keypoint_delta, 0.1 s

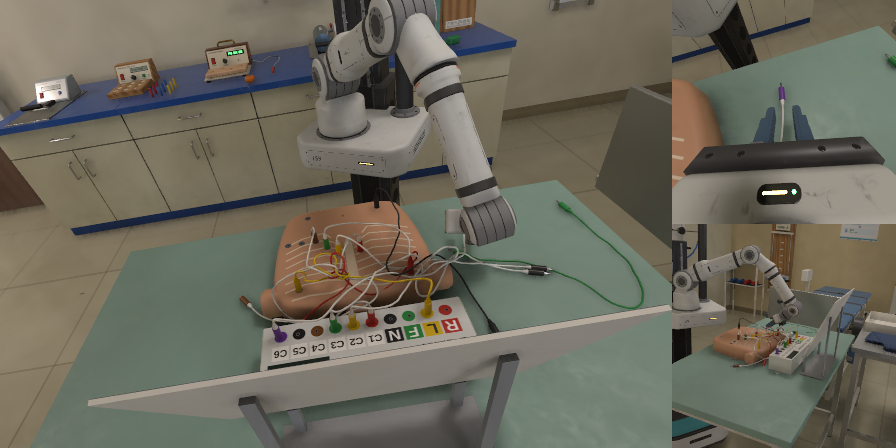R 221 539 641, 12 64 76, 99 1 -17, 24. Base. Camera 1374, -9 62 78, 99 14 0

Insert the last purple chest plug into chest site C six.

R500501505500500499500500499 B500500500
